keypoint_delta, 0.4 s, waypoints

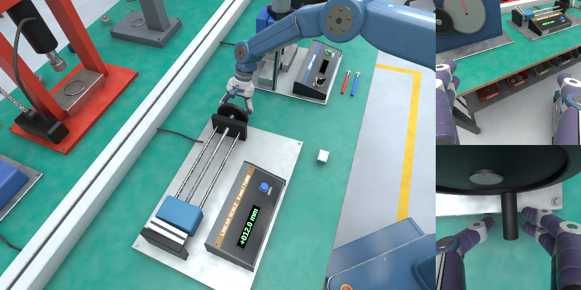R -14 759 672, -25 93 -28, -90 -11 43, 34, tips 0 -26 145, 12 25 146, -12 25 147. L 169 549 -349, -58 40 71, 79 8 60, 126, tips 0 75 145, 12 -74 147, -12 -74 147. Camera 772, -8 81 58, 100 9 0

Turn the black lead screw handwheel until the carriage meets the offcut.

R496508499471496515532504485t500525492i500480495m500478494 L499500500501501500501501500
